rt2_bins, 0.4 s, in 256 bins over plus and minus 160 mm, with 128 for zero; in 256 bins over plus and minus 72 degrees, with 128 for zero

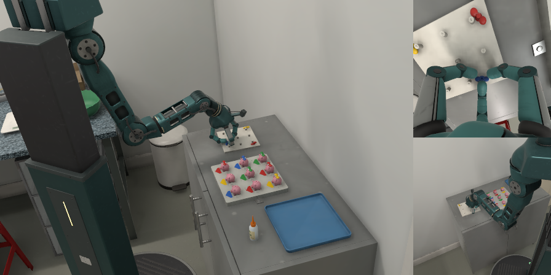R 439 -265 15, 6 -20 -98, -97 24 -10, 19, tips 0 -19 137, 16 9 136, -14 8 133. Base. Camera -816 -923 943, 72 44 -53, 46 -88 -11

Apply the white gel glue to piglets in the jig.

0 130 122 131 128 128 128 216 128 128 128 128 128 128 126 128 130 128 128 128
